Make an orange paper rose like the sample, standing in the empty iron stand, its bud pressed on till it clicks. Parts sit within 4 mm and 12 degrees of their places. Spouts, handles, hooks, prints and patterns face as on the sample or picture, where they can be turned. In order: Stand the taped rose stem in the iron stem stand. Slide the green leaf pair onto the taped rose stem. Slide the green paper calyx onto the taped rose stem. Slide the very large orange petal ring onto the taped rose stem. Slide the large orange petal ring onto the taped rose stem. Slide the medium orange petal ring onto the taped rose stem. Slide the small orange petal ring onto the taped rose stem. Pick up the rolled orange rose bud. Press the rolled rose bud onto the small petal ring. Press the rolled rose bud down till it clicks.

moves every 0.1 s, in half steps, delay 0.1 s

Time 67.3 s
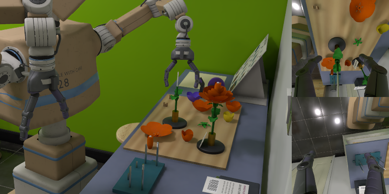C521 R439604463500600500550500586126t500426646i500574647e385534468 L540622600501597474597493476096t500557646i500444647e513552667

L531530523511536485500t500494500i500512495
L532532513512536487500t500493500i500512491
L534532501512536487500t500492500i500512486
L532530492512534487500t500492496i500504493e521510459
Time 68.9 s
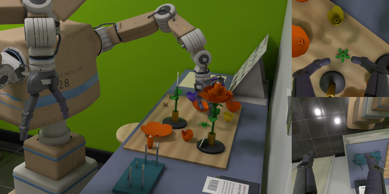C521 R439604462500600500550500586126t500426646i500574647e385534468 L565648588518598503526498404049t500534633i500468632e522561628

L501518496501508499500i500499500e507524490
L501510499e505520494
hold
L499500501501500499500
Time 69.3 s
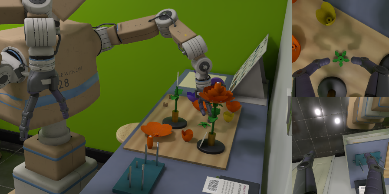C521 R439604462500600500550500586126t500426646i500574647e385534468 L566653586519598504519500402050t500533631i500467632e524565625

hold
hold
hold
L497508503497500500500t500495499i500505499
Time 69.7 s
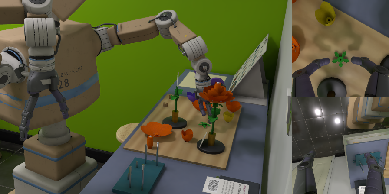C521 R439604462500600500550500586126t500426646i500574647e385534468 L566653586519598505519501402050t500533631i500467632e524566625

L497520503
L497526503i500504499
L499526501t500498499i500503499
L499520501
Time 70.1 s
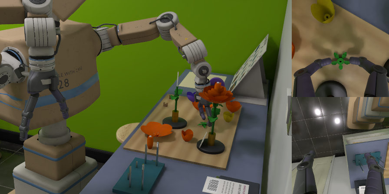C521 R439604462500600500550500586126t500426646i500574647e385534468 L566658586519598504519500402041t500529630i500471631e524568625

L499512501499502499500t500499500
L497506503
hold
hold
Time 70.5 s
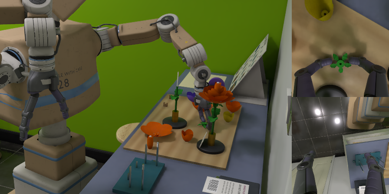C521 R439604462500600500550500586126t500426646i500574647e385534468 L566660586520598503519500402038t500528630i500473630e525570625

hold
hold
Lt500495500i500505500
hold
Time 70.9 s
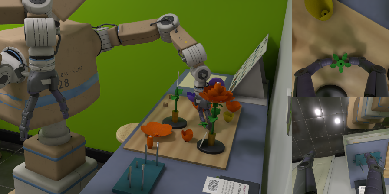C521 R439604462500600500550500586126t500426646i500574647e385534468 L566660586520598503518500402038t500527630i500473630e525570626

L499498501i500505500
Lt500498500i500505500
Lt500498500i500505500
Lt500498500i500505500
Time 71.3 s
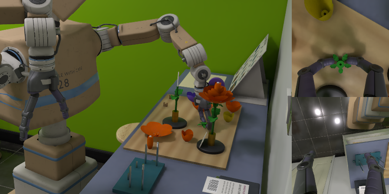C521 R439604462500600500550500586126t500426646i500574647e385534468 L566660586520598503518500402027t500523630i500479630e525570626

Lt500501499i500502499
hold
Lt500498499i500503499
hold
L497492503
L497480503
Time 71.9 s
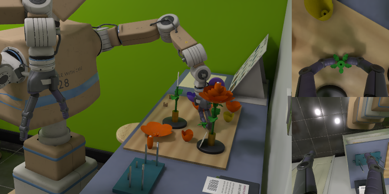C521 R439604462500600500550500586126t500426646i500574647e385534468 L566661586520598503518500402026t500523630i500480630e525570625

L493462502i500503499
L489446500500502500500
L483428501500506500500
L475416501501508501500
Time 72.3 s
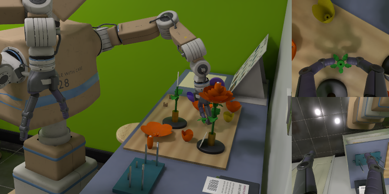C521 R439604462500600500550500586126t500426646i500574647e385534468 L565654586520598503518499402026t500522630i500480631e524566627

L467404500501510501500
L463402499500510500500
L463400499500510500500e465432503
L465400500501512501500e456428498
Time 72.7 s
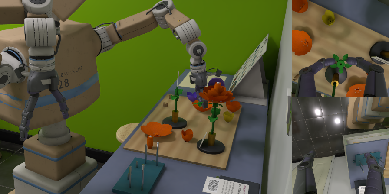C521 R439604462500600500550500586126t500426646i500574647e385534468 L559636585520598502511499401026t500522630i500480631e520555630

L466402499501512501500e452430494
L469410501501510501500e457444493
L472418501501508501500e461456492
L475428501501506501500e460462490
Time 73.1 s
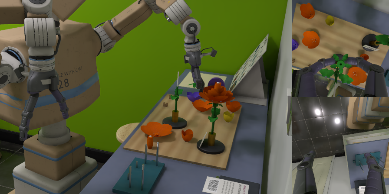C521 R439604462500600500550500586126t500426646i500574647e385534468 L553616585520598501503500400026t500522630i500480631e511540631

L476444500500506500500e464466492
L476460502e473474497
L480476504
L485486505
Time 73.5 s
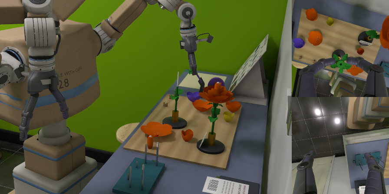C521 R439604462500600500550500586126t500426646i500574647e385534468 L548604584520598500499500400026t500522630i500480631e504533631

L492492503500502503500
hold
L499498501500500500500
hold
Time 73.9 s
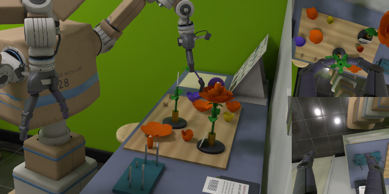C521 R439604462500600500550500586126t500426646i500574647e385534468 L546602585519598500498500400026t500522630i500480631e502532631

hold
hold
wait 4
L489498506
L478498512499500499500
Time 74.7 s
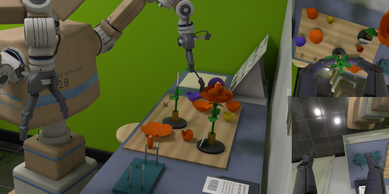C521 R439604462500600500550500586126t500426646i500574647e385534468 L546602585519598500499500400026t500522630i500480631e502532631

L467500516
L461502519
L464504516
L472502512
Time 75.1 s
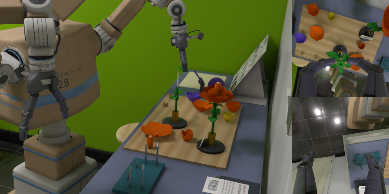C521 R439604462500600500550500586126t500426646i500574647e385534468 L539603587520598499499500400026t500522630i500480631e502531637

L485506508
L493512505
L497518503
L499522501
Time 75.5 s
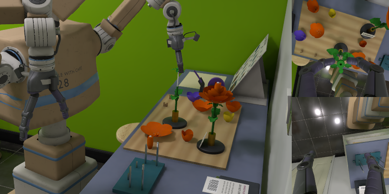C521 R439604462500600500550500586126t500426646i500574647e385534468 L537605588520598500499500400026t500522630i500480631e502532640

L499532501499500499500
L497544503
L497550503
L499548501
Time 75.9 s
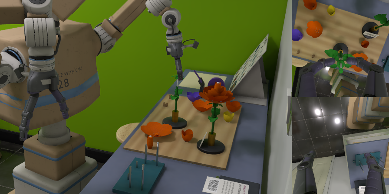C521 R439604462500600500550500586126t500426646i500574647e385534468 L537613588521598499499500400026t500522630i500480631e506535641

L499534501
L497516503
L497506503
hold
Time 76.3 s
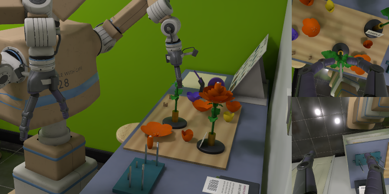C521 R439604462500600500550500586126t500426646i500574647e385534468 L537620588521598499499499400026t500522630i500480631e509538640

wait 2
Lt500499500i500502499
Lt500499500i500501500
Lt500502500i500498500
Lt500505500i500495500
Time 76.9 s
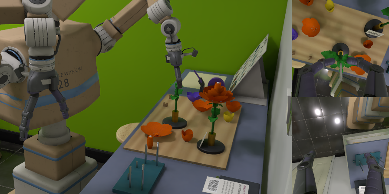C521 R439604462500600500550500586126t500426646i500574647e385534468 L537620588521598499499499400026t500523630i500480631e509538641

Lt500506500i500493500
Li500494500
Lt500501500
Li500499500
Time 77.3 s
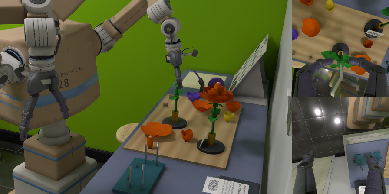C521 R439604462500600500550500586126t500426646i500574647e385534468 L537620588521598499499499400038t500528630i500474631e509538641

hold
hold
L499494501
L497488503
L496478502
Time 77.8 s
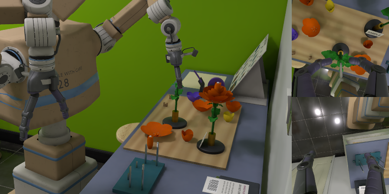C521 R439604462500600500550500586126t500426646i500574647e385534468 L537619588521598499499499400039t500528630i500473631e509538641

L493468502
L493462502
L493464502
L496472502
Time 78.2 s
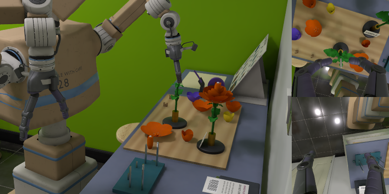C521 R439604462500600500550500586126t500426646i500574647e385534468 L536613588521598499499499400039t500528630i500473631e507536641

L497482500
L497490503
L497492503
hold
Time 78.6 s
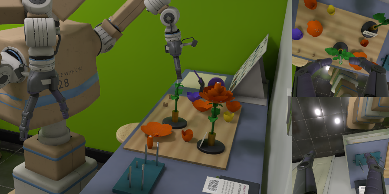C521 R439604462500600500550500586126t500426646i500574647e385534468 L535610588521598499499499400039t500528630i500473631e505534641

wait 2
Lt500501502i500498502
Lt500510509i500489510
Lt500525516i500472516
Lt500540514i500465514
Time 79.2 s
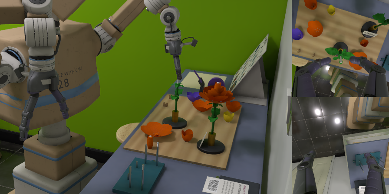C521 R439604462500600500550500586126t500426646i500574647e385534468 L535610588521598499499499400051t500534636i500466637e505534641

Lt500531507i500470507
Lt500520500i500479500
Lt500509498
hold
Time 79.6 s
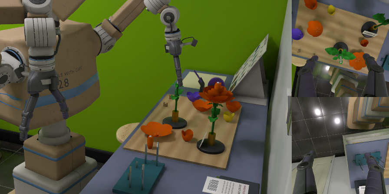C521 R439604462500600500550500586126t500426646i500574647e385534468 L535610588521598499499499400125t500571647i500429647e505534641

hold
L480506495
L458516486500502497500e497496489
L439538474501502493500e499500475
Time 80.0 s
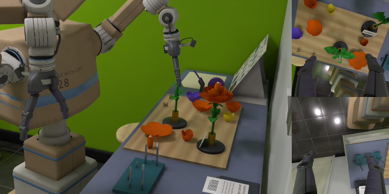C521 R439604462500600500550500586126t500426646i500574647e385534468 L533611587521598499499499400126t500575646i500426647e505534641

L433556463498504490500e505506456
L437568450500504489500e507514433
L445570441498504487500e502518409
L453570433500504489500e496524395
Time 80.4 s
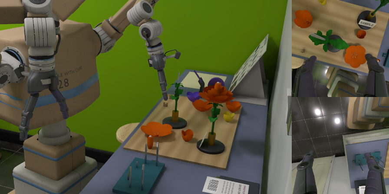C521 R439604462500600500550500586126t500426646i500574647e385534468 L521623579528596499496500400126t500575646i500426647e505534632

L463566428498506487500
L472564436500504489500
L481562450498504490500
L490550472
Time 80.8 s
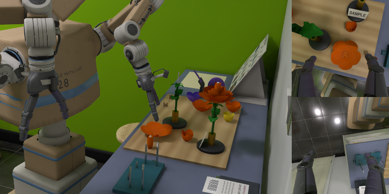C521 R439604462500600500550500586126t500426646i500574647e385534468 L514637564536593498493501400126t500575646i500426647e503540610

L495536487497502497500
L498522496
L499514499
L499506501
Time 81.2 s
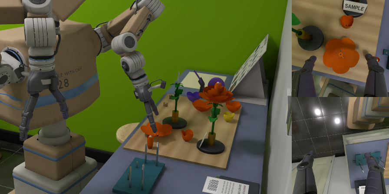C521 R439604462500600500550500586126t500426646i500574647e385534468 L513645561538592497492500400126t500575646i500426647e503546602

hold
hold
L500498503501500499500
hold
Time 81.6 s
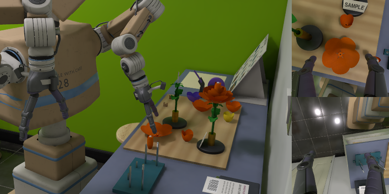C521 R439604462500600500550500586126t500426646i500574647e385534468 L513645561538592497492500400126t500575646i500426647e503547602

hold
L499508504497502500500
L499516504497504500500
L499522504
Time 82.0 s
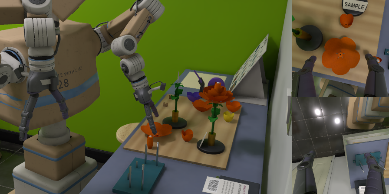C521 R439604462500600500550500586126t500426646i500574647e385534468 L513647561539592496491500400126t500575646i500426647e503547601

L500522503
L500518503
L500510503
hold
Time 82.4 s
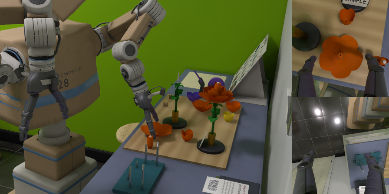C521 R439604462500600500550500586126t500426646i500574647e385534468 L513651561539592496491500400126t500575646i500426647e505551600

L497502503
hold
hold
hold
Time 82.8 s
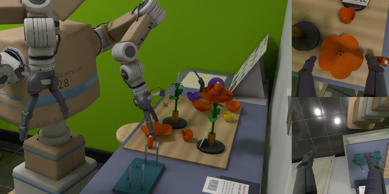C521 R439604462500600500550500586126t500426646i500574647e385534468 L513652561539592496491500400126t500572646i500429647e505551599

Lt500495500i500505500
hold
Lt500495500
Lt500496500i500504500
Lt500496500i500504500
Lt500498500i500501500
Lt500498501i500505501
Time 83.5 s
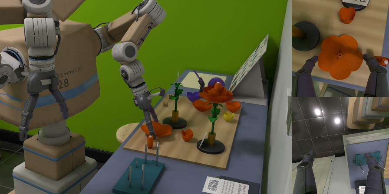C521 R439604462500600500550500586126t500426646i500574647e385534468 L513652561539592496491500400119t500568646i500433647e505551599

Li500505502
Lt500497501i500507502
Lt500496501
L500490503i500505501
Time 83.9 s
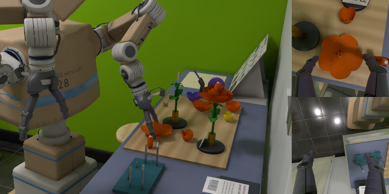C521 R439604462500600500550500586126t500426646i500574647e385534468 L513652561539592496491500400117t500568646i500434647e505551599

L499476501
L499458499
L497440494
L495422493e474452522
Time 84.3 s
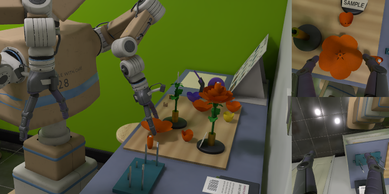C521 R439604462500600500550500586126t500426646i500574647e385534468 L513646561539592496491500400116t500567646i500435647e504549601

L495404490500498500500
L497392494500496500500
L500388503
L506388517501496499500
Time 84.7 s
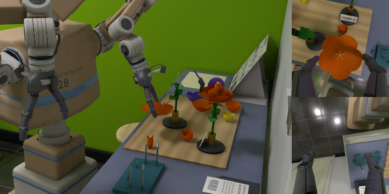C521 R439604462500600500550500586126t500426646i500574647e385534468 L513626559539592496492499400115t500567646i500435647e498538607

L514392532e461448554
L526402548501496501500e462450565
L535412562501496501500
L543428569500496500500
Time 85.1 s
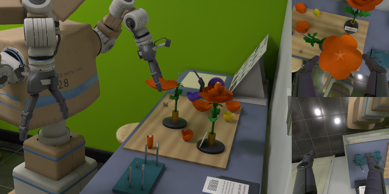C521 R439604462500600500550500586126t500426646i500574647e385534468 L517605566539592498494500400115t500566647i500435647e491527619

L550444573501496499500
L550460570501496499500
L547470565
L538482554
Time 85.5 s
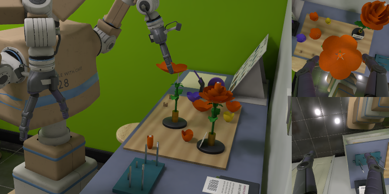C521 R439604462500600500550500586126t500426646i500574647e385534468 L526595580539592499497500400114t500566647i500435647e490524634

L529492543501498499500
L521498530
L512500519
L506500511
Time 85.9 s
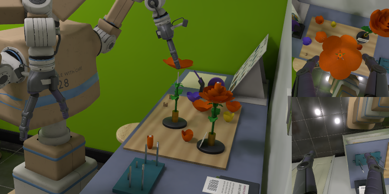C521 R439604462500600500550500586126t500426646i500574647e385534468 L532593588539592499498500400114t500566647i500435647e492524641

hold
hold
hold
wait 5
L494502500496496496500
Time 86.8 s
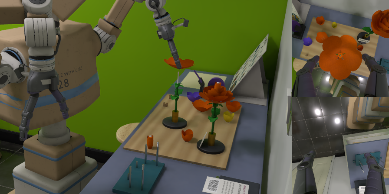C521 R439604462500600500550500586126t500426646i500574647e385534468 L533594588539592500498501400114t500566647i500436647e492525642

L491506498493494490500
L493512499494496492500e499500504
L496514502
L499516501499500499500
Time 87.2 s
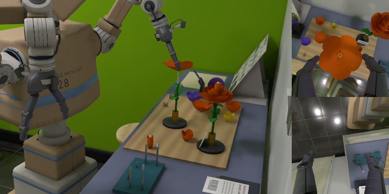C521 R439604462500600500550500586126t500426646i500574647e385534468 L532596588544590498500497400114t500566647i500436647e492525643

L499520501
L499526501
L499532504
L499534504
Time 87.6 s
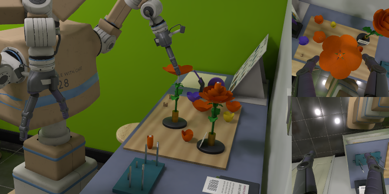C521 R439604462500600500550500586126t500426646i500574647e385534468 L532601588544590497500497400114t500566647i500436647e494526642

L497534503
L499524501
L499514501
hold
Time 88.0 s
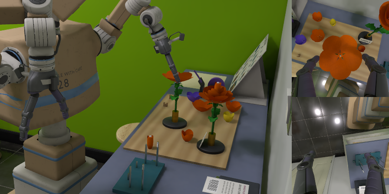C521 R439604462500600500550500586126t500426646i500574647e385534468 L532607588544590497500497400114t500566647i500436647e497528642

hold
L500498503
hold
Li500503500
Lt500499500i500501500
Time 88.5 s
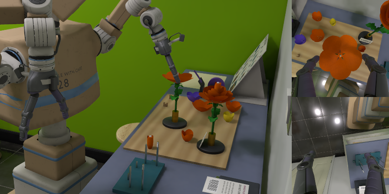C521 R439604462500600500550500586126t500426646i500574647e385534468 L532608588544590497500497400114t500566647i500436647e498528641

Lt500501500i500499500
Lt500504500i500496500
Lt500506500i500495500
Lt500506500i500493500
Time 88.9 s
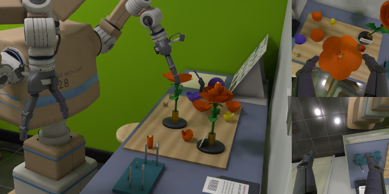C521 R439604462500600500550500586126t500426646i500574647e385534468 L532608588544590497500497400117t500568647i500434647e498528641

Lt500504500
Li500497500
L497496503i500499500
L497490503
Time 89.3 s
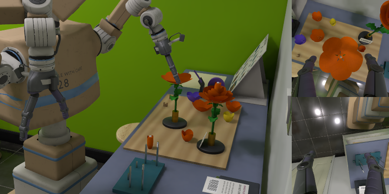C521 R439604462500600500550500586126t500426646i500574647e385534468 L532608588544590497500497400126t500574647i500427647e498528641

L499484501
L499474501
L499466501
L497462503
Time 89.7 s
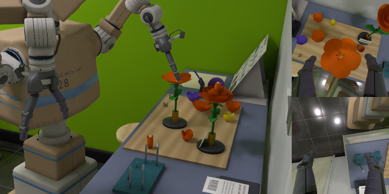C521 R439604462500600500550500586126t500426646i500574647e385534468 L532604588544590497500497400126t500574647i500426647e496527642

L497466503
L499476501
L500486500
L500492503
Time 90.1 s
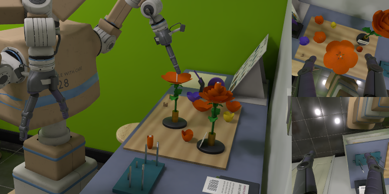C521 R439604462500600500550500586126t500426646i500574647e385534468 L532598588544590497500497400126t500574647i500426647e494526643

hold
hold
hold
L512492511497496500500t500495500i500506500
L526486522496490502500t500488500i500512500
